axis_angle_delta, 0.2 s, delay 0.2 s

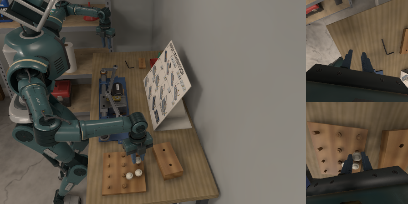R 459 -478 51, 0 -1 -100, 95 32 0, 26. L 340 380 112, 0 0 -100, 87 -50 0, 27. Base. Camera 395 -1144 928, 13 75 -65, 99 -14 4

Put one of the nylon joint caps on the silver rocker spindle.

right position: -0.1 6.3 5.0; rotation: 0.64 0.29 0.71 0.7; gripper: 0.0
left position: 0.0 0.0 0.0
base: 0.0 0.0 0.0
